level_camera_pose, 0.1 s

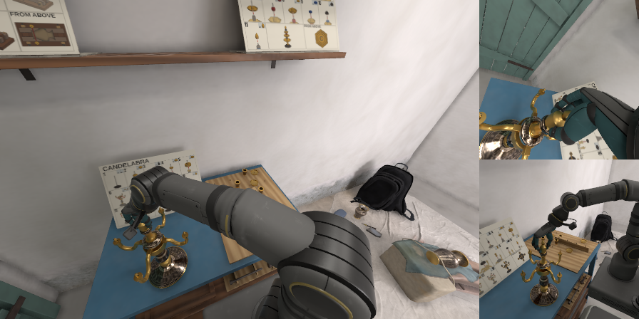R -277 421 260, 0 100 0, -93 0 37, 18, tips 6 24 104, 21 53 105, 3 55 105. Base. Camera 707, 0 59 81, 100 0 0
R431605315500600500407500537018t500500500i500500500m500500500 B500500500

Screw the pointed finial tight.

R431605315500600500408500538004t503504499i500498499m501499500
